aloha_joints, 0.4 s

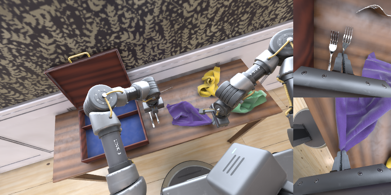R joints 106 21 -116 138 -65 -4 119, 359 -167 37, 0 0 -100, 99 -11 0, 3. L joints 106 10 -126 96 -55 13 -6, 528 117 14, -1 -1 -100, -1 -100 1, 5. Torso joints 608. Base. Camera 128 145 883, 51 -1 -86, -26 -95 -15
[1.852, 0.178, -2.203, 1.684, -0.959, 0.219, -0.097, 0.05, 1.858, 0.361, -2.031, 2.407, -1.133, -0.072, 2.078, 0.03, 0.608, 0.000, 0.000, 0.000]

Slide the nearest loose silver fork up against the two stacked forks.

[1.852, 0.177, -2.203, 1.683, -0.959, 0.220, -0.097, 0.18, 1.858, 0.361, -2.031, 2.407, -1.133, -0.072, 2.078, 0.05, 0.608, 0.000, 0.000, 0.000]
